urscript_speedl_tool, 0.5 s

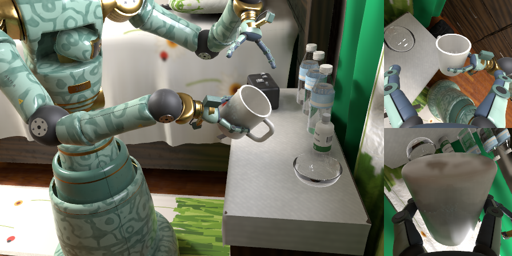R 81 335 634, 90 33 29, -12 -46 88, 72, tips 0 -39 97, 0 44 97. L 114 242 692, -2 74 -67, -83 -39 -41, 83, tips 0 64 87, 0 -63 88. Camera 526, -4 49 87, 100 7 0

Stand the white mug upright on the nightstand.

speedl(in_tool([0.018, 0.006, 0.037, 0.23, -0.13, -1.02]), a=5) # right
rq_move(80) # right
set_thumb([0.000, 0.000, 0.000]) # right
set_index([0.000, 0.000, 0.000]) # right
speedl(in_tool([-0.017, -0.032, 0.034, 0.05, -0.05, -0.36]), a=5) # left
rq_move(0) # left
set_thumb([0.000, 0.000, 0.000]) # left
set_index([0.000, 0.000, 0.000]) # left
